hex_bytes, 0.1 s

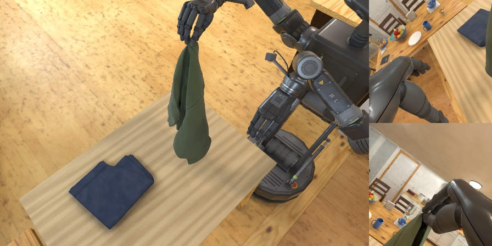R 17 515 601, -40 64 -65, -33 -77 -55, 0, tips 16 37 124, 22 51 126, 4 47 126, -12 47 122, -27 49 110. L 249 732 465, 0 100 0, 72 0 69, 96, tips 15 12 123, 21 -106 124, 4 -106 125, -13 -107 122, -28 -104 102. Base. Camera 1965, 0 85 53, 100 1 0

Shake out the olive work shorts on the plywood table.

800800800800800800FFF800800800800800800800800800800800800800800800800800800800800800000800800800800800800800800800800800800800800800800800800
